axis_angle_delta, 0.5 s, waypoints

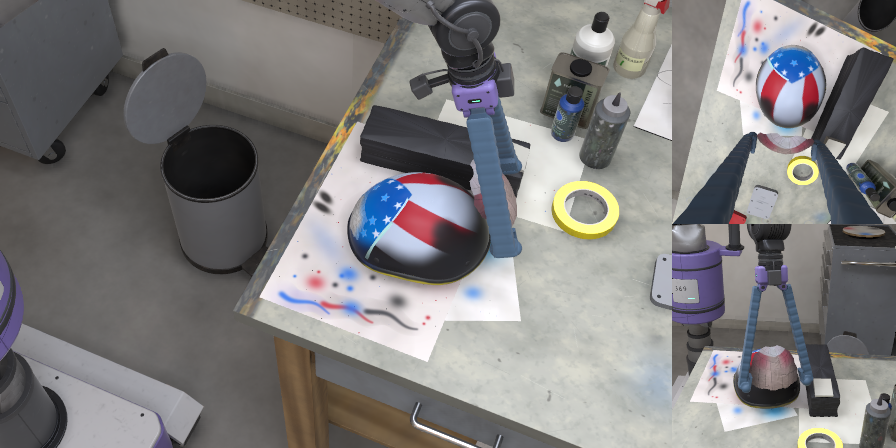R 851 478 935, 28 8 -96, -29 96 -1, 140. Camera 940 -399 2094, -23 52 -82, 92 40 0

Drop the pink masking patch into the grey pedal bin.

position: -1.5 0.6 3.9; rotation: 0.29 0.96 0.05 0.4; gripper: 13.6
